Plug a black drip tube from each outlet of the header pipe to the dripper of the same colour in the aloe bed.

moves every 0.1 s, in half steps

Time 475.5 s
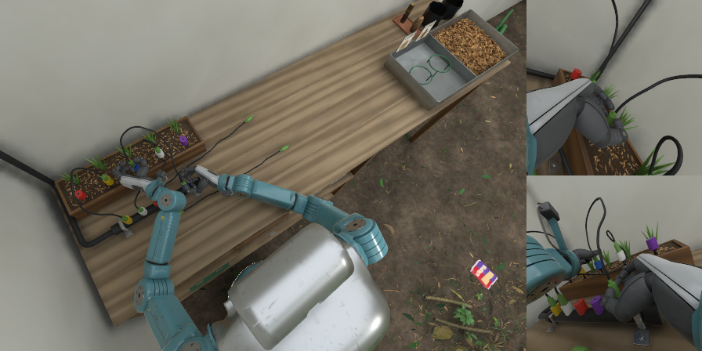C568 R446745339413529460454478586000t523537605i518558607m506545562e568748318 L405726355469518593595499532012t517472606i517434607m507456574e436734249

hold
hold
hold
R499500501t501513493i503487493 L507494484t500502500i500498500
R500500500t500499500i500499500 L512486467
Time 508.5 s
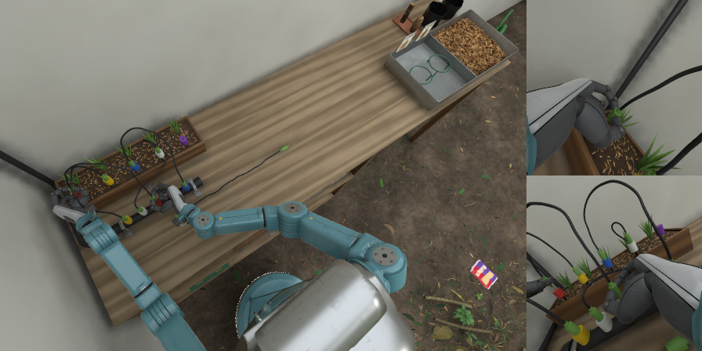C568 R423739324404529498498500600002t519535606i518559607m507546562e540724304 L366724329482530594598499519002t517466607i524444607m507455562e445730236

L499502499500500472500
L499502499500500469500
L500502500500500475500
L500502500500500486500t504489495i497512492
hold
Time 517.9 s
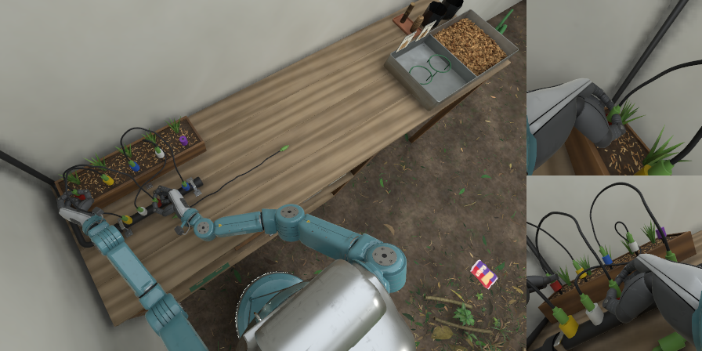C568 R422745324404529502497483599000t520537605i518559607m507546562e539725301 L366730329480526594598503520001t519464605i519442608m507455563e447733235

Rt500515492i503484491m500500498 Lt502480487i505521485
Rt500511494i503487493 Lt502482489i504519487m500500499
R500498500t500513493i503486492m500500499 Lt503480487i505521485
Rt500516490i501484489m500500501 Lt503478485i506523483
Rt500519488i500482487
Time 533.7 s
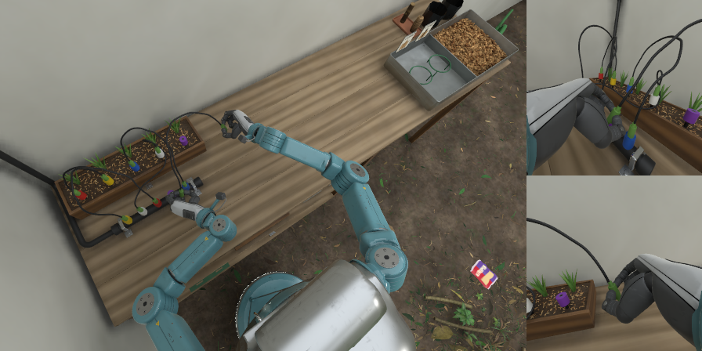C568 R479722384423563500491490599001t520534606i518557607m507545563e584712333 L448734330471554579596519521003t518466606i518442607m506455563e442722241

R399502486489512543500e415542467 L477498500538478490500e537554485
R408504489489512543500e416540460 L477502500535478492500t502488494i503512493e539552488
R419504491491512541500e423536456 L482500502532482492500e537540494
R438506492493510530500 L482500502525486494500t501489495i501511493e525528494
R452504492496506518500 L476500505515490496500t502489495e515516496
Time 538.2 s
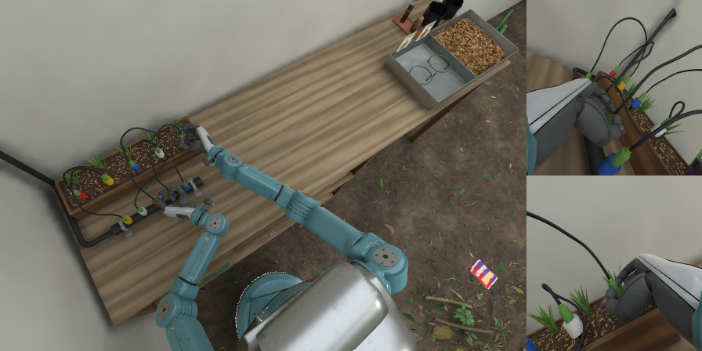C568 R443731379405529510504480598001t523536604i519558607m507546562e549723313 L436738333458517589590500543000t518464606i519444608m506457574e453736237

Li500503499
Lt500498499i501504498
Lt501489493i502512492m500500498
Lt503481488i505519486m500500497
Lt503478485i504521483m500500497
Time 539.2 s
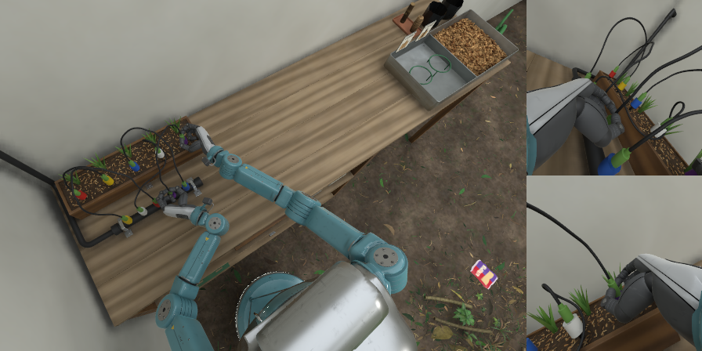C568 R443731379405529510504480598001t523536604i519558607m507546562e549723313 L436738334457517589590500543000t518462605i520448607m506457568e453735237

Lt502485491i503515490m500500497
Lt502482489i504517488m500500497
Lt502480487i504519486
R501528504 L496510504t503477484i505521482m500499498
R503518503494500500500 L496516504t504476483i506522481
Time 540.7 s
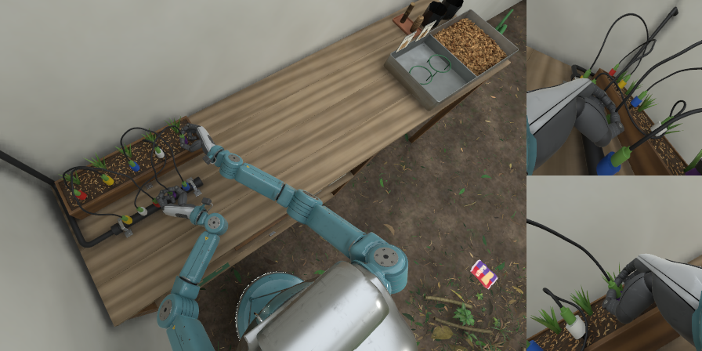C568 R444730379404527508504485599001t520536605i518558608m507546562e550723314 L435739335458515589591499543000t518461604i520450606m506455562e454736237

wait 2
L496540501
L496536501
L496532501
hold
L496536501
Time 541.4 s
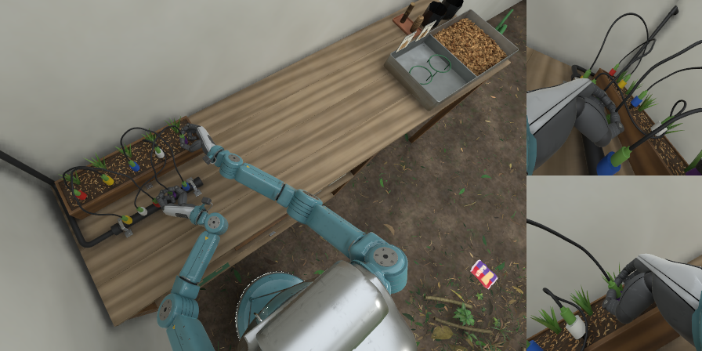C568 R444730379404527508504485599001t520536605i518558608m507546562e550723314 L435739335458516589590499543000t518461604i520450606m506455562e454736237

L496542501
L496544501
L496546501
Rt502522485
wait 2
L496542501
L497536500
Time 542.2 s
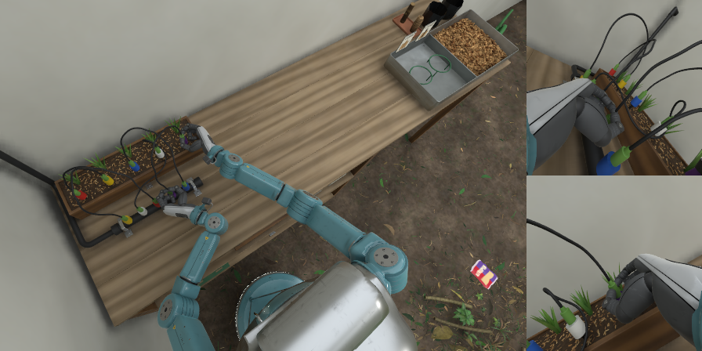C568 R444730379404527508504484599001t520536605i518558608m507546562e550723314 L435739335458516589590499543000t518461604i520450606m506455562e454736237

L497534500
L496532501
L496536501
L497540500
L497544500
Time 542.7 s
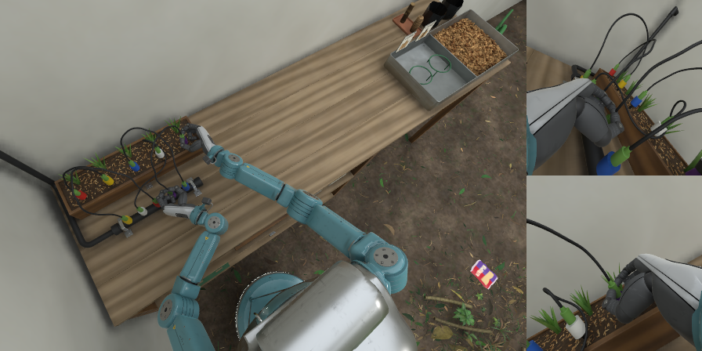C568 R444730379404527509504484599001t521536605i518558608m507546562e550723314 L435739335458516589590499543000t518461604i520450606m506455562e454736237

L496546501
hold
hold
L496528499e496500499
L496510499t503478485i504520484
L496506501t502485491i503513490m500501503
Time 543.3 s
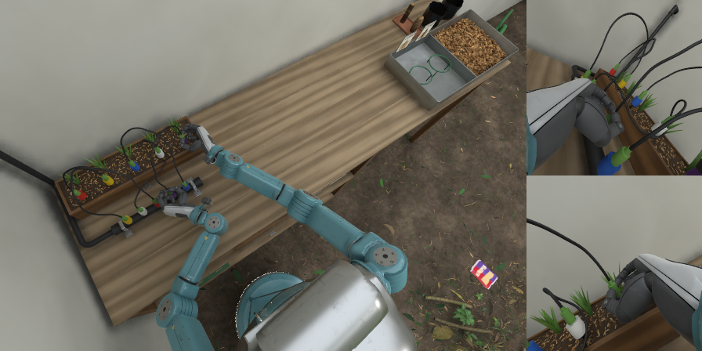C568 R444730379404527508504485599001t521536605i518558608m507546562e550723314 L435739335458518589590499543000t518461604i520450606m506455562e453736237

Rt502519488i505480486 L496506501t500498499i499498498m500502507
R499500501t502516491i504483490m500500499 Lt500509503i498486501m500500508
Rt501512493i503487492m500500498 L496506501t500512504i498484502m500500506
Rt500511494i502488493m500500499 L497500500t499513504i498486501
Rt500514492i503486491 Lt499507501i499494501m500500502
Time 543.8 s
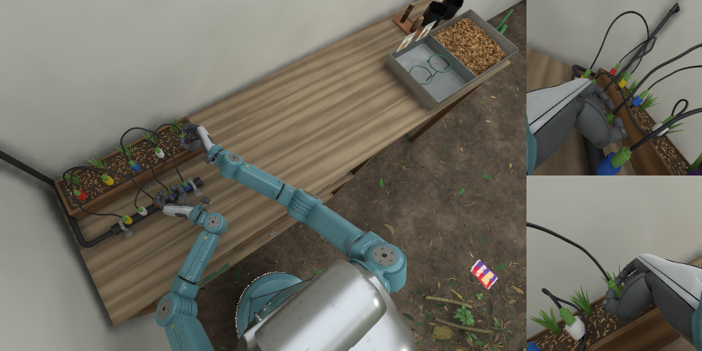C568 R444730379404527509504485599002t521535605i518558608m507546561e551723314 L435739335458518589590498543011t518471608i518434608m506456571e453736237

Rt501517491i504484489m500500501 L501502499t500501499i500499500m500500503
Rt501519489i504481487 L501506499499500501500i500502500m500500503
Rt502521487i505480486m500500501 L503506497t500498499
Rt502523485i505478484 L503502497500500503500
hold
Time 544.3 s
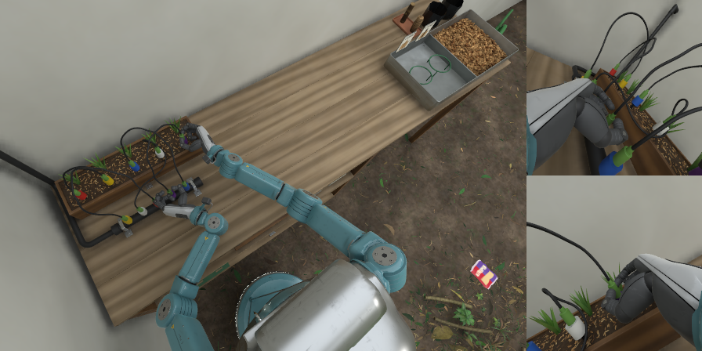C568 R444730379404527509504485599001t521535605i518558608m507546562e550723314 L435740334458517589590500543012t518472607i517434608m506456574e453736237

hold
L500502500
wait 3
L501500499
L503498497
hold
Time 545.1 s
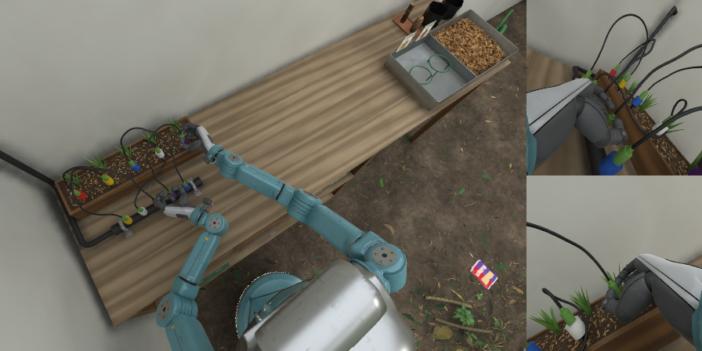C568 R444730379404527508504485599001t522536605i518558608m507546562e550723314 L436740334458517589590500543012t517472607i517434608m506456574e453736236

hold
hold
Le513512496
Le535530490
Le554540485
L501500499e562540485
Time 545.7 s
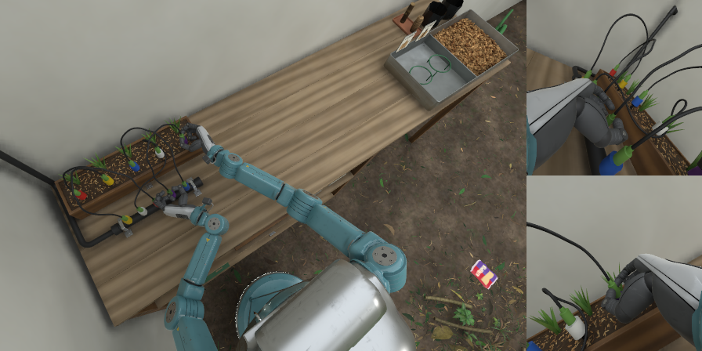C568 R444730379404527508504485599001t522536605i518558608m507546562e550723314 L436740334458518589590500543012t517472607i517434608m506456574e460741235

Le565536488
Le571532490
Le573526493
Le575518497
Le576512502
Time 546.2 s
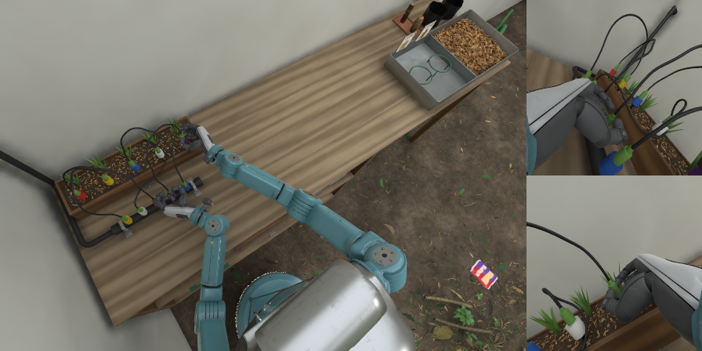C568 R444730379404527509504485599001t522536605i518558608m507546562e550723314 L436739334458518589590500543012t517472607i517434608m506456574e478749233

Le559506502
hold
hold
hold
R500500500t502519489i504481488 L507494482t500499500i500501500e493508485
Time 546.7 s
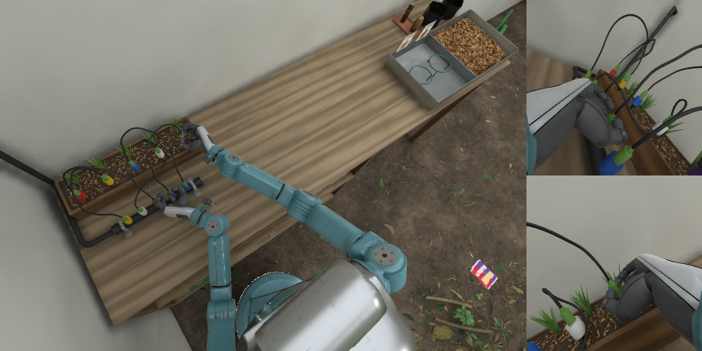C568 R444730379404527509504485599001t522536605i518558608m507546562e550723314 L436740334458517589590500543012t517472607i517434608m506456574e486750233

Rt501508496i502492496 L515488464t500499499i500502499e484514471
R503500500t500499500i500499500 L519484454t500495498i501506498m500500498e480516464
R506498500i500501500 L522482454t500499499i500502499m500501500e478514465
R524492498t500498500i500501500e534508516 L526480453496502499500t500501501i500499501m500500501e471510467
R544486495t500498499i500501499e558516526 L530476451491504497500e473508468
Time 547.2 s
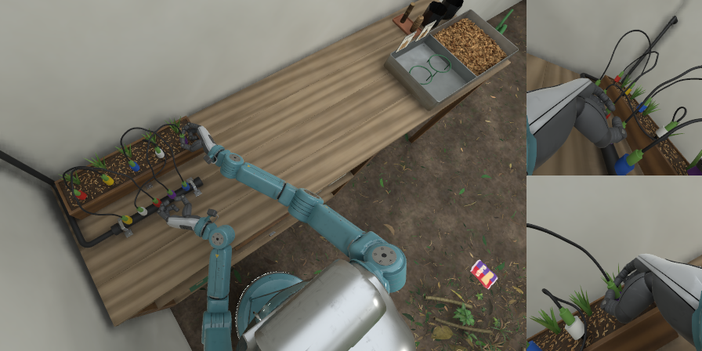C568 R445730379404527509504484599004t522534606i518560609m507546562e553724316 L441735323458518589591500542007t517469605i518437607m506457574e480753224

R555482492t499495500i499505499m500500501e570522526 L537468444484508496500e464504471
R556484485500500497500t497493500i498508499m500499505e570520520 L537464436477510495500t500503500i500497500e452500475
R556482465497502489500t497495501i499507500m500499506e572512523 L522460429470514491500t499509501i499492500e453496480
R559482445491504480500t497498501i500502500m500498508e570504523 L502462429466516489500t498512502i498487500e464494485
R560486430488506475500t497495501i499505500m500499507e561498520 L465472444464516491500t497516508i497484508e457490492
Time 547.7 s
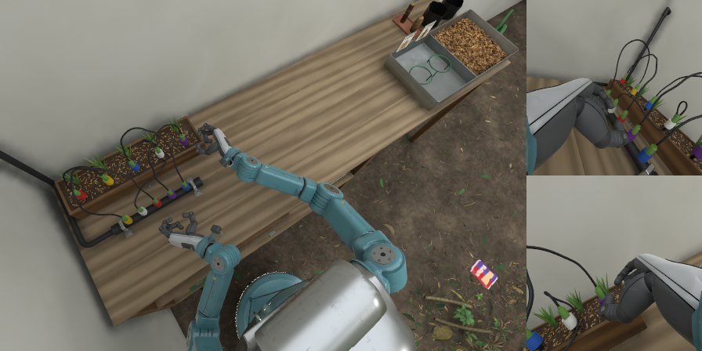C568 R461725372407535510505487599014t519527606i517567608m507544568e572728322 L448727306470540587595502532021t517478607i517428608m506456575e470753217

R562494421485506469500t496489502i499510500 L433482463464516491500i498488508e445482497
R562502418485506466500t496486506i498515506m499500503 L412492479469516492500e438476498
R562502418487506465500t497488508i498512508 L406498487473514493500t499504503i500498502e438474495
R558504423485506466500t499493506i499508507m500500501 L411502491476512493500e443474495
R553502431487506471500t499496503m500500501 L419502494480508495500t501501501e452474498
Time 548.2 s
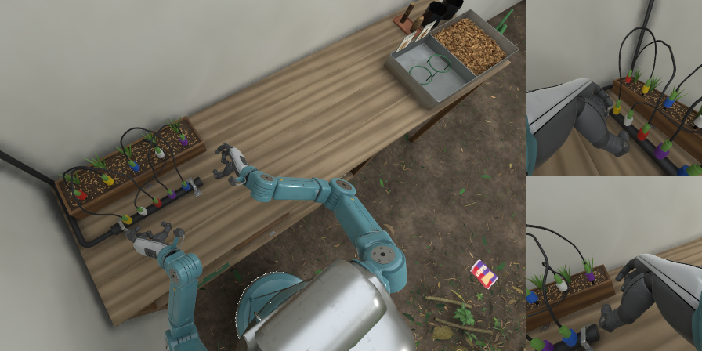C568 R478726351421561509509497600036t514512614i515583615m506543573e581727325 L428726299485564575598501518039t514490616i515416616m506456575e455747216

R542502446490504476500t499498502 L439502497486506495500e463478498
R529502461494504483500t501499501 L458502498490504496500
R514500480497502492500 L476500499494502500500
hold
L500500500500500500500
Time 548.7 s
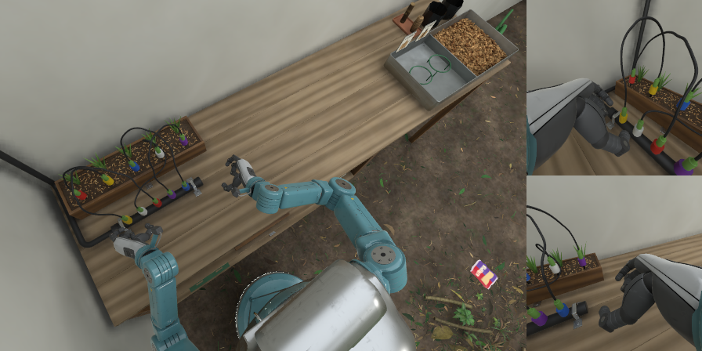C568 R485727342430571508511500599039t515510615i515584616m506543574e581726325 L418726298489571570599500515039t515490616i515416616m506456575e449744215

hold
hold
hold
hold
hold
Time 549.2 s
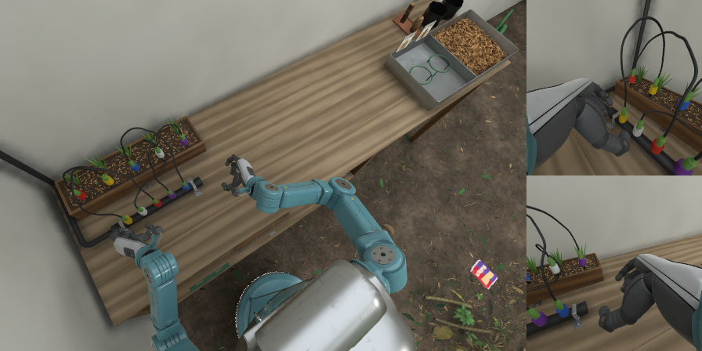C568 R485726342430571508511500599039t515510615i515584616m506543574e580726325 L418726298489571570599500515039t515490616i515416616m506456575e449744215

hold
hold
hold
hold
hold
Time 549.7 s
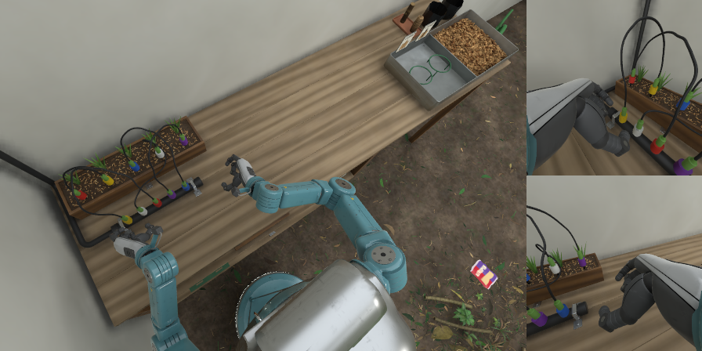C568 R485726343430571508511500599039t515510615i515584616m506543574e580726325 L418726298489571570599500515039t515490616i515416616m506456575e449744215

done
